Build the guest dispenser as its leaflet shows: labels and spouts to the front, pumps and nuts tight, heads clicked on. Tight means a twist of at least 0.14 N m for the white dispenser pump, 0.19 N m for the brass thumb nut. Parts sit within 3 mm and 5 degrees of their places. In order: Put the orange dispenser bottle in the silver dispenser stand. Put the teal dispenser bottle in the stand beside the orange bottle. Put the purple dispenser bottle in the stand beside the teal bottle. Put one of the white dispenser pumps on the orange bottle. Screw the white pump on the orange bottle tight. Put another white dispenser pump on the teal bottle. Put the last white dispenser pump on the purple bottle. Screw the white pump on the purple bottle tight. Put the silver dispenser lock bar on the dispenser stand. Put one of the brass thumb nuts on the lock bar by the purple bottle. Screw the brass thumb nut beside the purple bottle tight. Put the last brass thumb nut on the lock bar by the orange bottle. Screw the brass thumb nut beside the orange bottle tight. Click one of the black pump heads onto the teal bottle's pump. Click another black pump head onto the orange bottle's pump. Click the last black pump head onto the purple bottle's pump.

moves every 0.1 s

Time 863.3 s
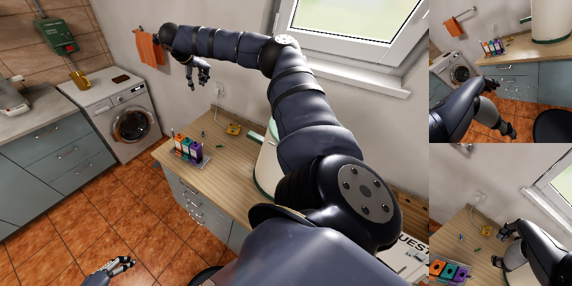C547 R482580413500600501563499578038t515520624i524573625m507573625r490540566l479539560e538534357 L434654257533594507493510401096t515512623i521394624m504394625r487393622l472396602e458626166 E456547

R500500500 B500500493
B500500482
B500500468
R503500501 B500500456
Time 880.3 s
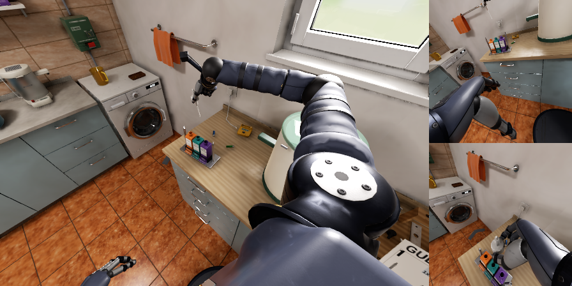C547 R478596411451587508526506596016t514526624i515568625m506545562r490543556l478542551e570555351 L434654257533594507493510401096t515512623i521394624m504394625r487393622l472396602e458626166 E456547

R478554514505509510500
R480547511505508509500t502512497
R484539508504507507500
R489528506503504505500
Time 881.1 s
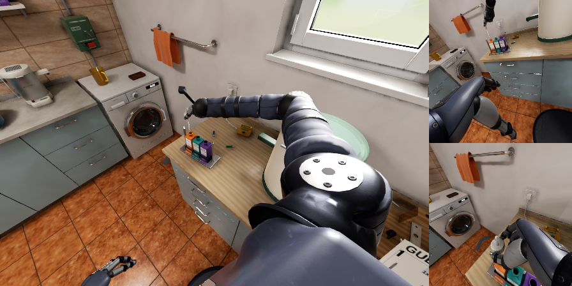C547 R467623418440577522538503592016t515526624i515568625m506545562r490543556l478542551e558567353 L434654257533594507493510401096t515512623i521394624m504394625r487393622l472396602e458626166 E456547

hold
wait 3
R500507500501501498500
R500515500502502497500
R500522500e492506501
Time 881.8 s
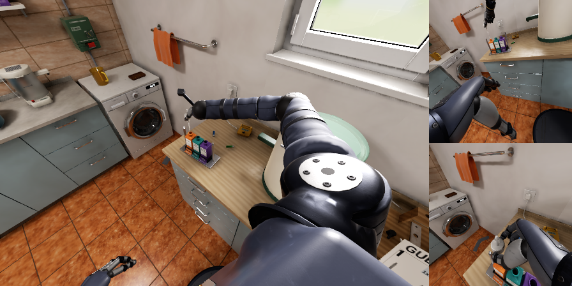C547 R467626418442578524539501592016t515526624i515568625m506545562r490543556l478542551e557569353 L434654257533594507493510401096t515512623i521394624m504394625r487393622l472396602e458626166 E456547

R500526500
R500527500
R501529499
R500529499
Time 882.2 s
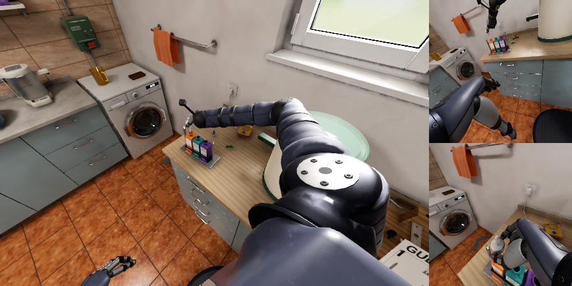C547 R467637418443578524540500592016t515526624i515568625m506545562r490543556l478542551e554573353 L434654257533594507493510401096t515512623i521394624m504394625r487393622l472396602e458626166 E456547

R500528500
R499526499
R500523499e492509498
R500518499e493506499
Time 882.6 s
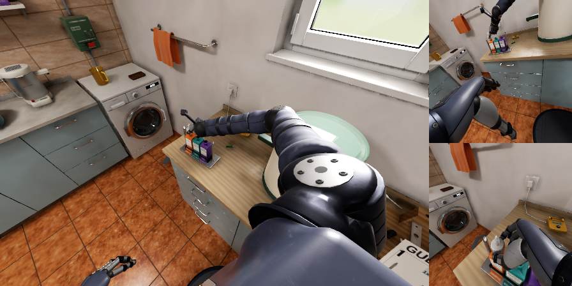C547 R467649418443578524540500592016t515526624i515568625m506545562r490543556l478542551e550578352 L434654257533594507493510401096t515512623i521394624m504394625r487393622l472396602e458626166 E456547

R501512500
R500507500
hold
hold
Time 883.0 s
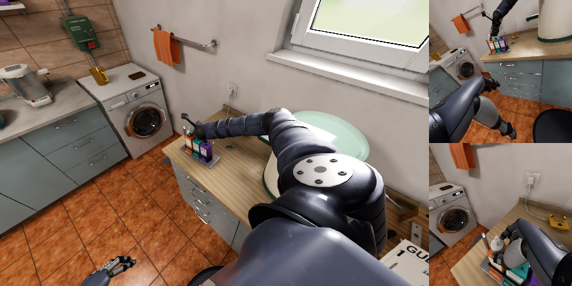C547 R467653418443578525540500592016t515526624i515568625m506545562r490543556l478542551e549580351 L434654257533594507493510401096t515512623i521394624m504394625r487393622l472396602e458626166 E456547

R501499500
Rt500509498i501492498
Rt500503500i500497500
Rt500499500i500501500
Rt500498500i500502500
Rt500497500i500503500
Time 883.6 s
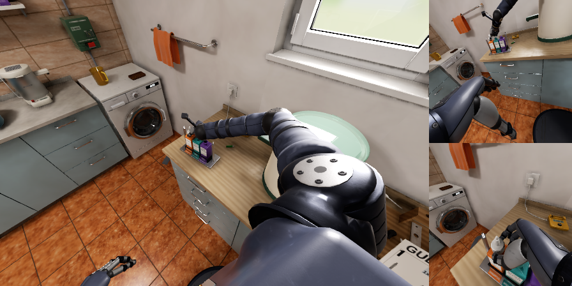C547 R467652418443578525540500592019t514524624i514571625m506545562r490543556l478542551e549580351 L434654257533594507493510401096t515512623i521394624m504394625r487393622l472396602e458626166 E456547

Rt500496500i500503500
Rm500500501
Rt501497500m500499505r500499502l500500503
Rt501498500i501501500m500499506r500498506l501498505
